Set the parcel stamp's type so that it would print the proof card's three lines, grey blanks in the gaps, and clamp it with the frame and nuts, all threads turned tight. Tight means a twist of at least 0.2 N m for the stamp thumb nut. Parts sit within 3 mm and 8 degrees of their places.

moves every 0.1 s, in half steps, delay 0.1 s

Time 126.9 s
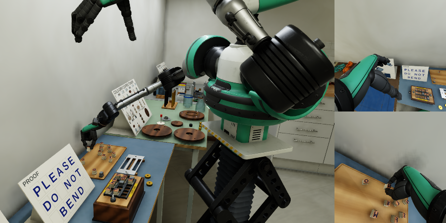C518 R415632523498600500404498527002t515535624i516560626m506544567r490540560l479540554e506551562 L463501396490594533594499533096t515512623i521394624m504394625r487393622l472396602e539507340

R563466402494496508500
R565468399493496509500t502511497m500500497r500501498l500501498
R565470399491496508500e502514494
R565470399491496508500e498522486
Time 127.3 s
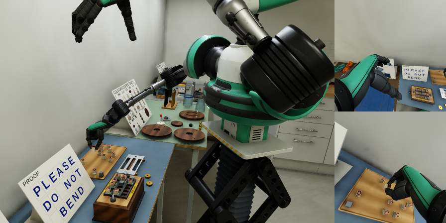C518 R427625504492600495403494525002t515535624i516560626m506544565r490541558l478541552e507552563 L463501396490594533594499533096t515512623i521394624m504394625r487393622l472396602e539507340

R565470399493496509500t502512496m500501499r500501499l500501499
R565472399493498509500
R567476397493498509500
R565482396493496509500r500501499
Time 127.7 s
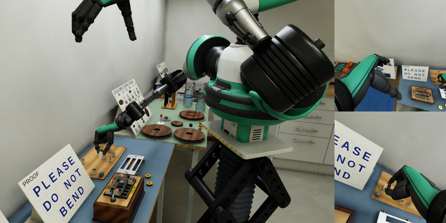C518 R441618482485598489404488524003t515535624i516560626m507545563r490542556l478542551e508559558 L463501396490594533594499533096t515512623i521394624m504394625r487393622l472396602e539507340

R565490396493496509500e502562440
R567496397494496508500e502560433
R563498402494496508500e508558429
R557502410494496508500e511552432
